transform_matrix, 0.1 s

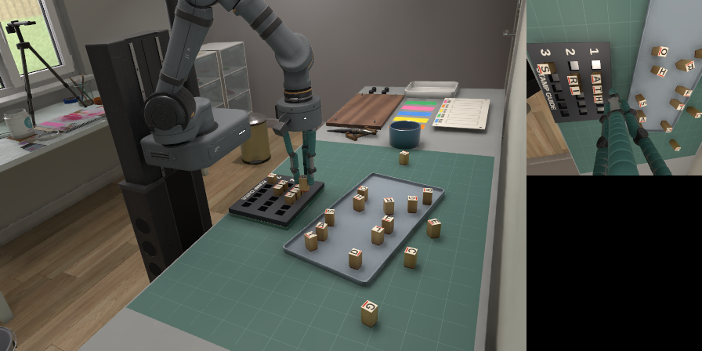R 409 -13 95, 1 -1 -100, 79 61 0, 24. Base. Camera 791 -808 546, -48 76 -44, 87 48 -11
matrix: -0.615 0.789 0.014 0.409 0.789 0.615 -0.011 -0.013 -0.017 0.005 -1.000 0.095; gripper: 0.024
base: 0.000 0.000 0.000

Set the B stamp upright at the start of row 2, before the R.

matrix: -0.536 0.844 0.006 0.366 0.844 0.536 -0.002 0.026 -0.005 0.004 -1.000 0.094; gripper: 0.014
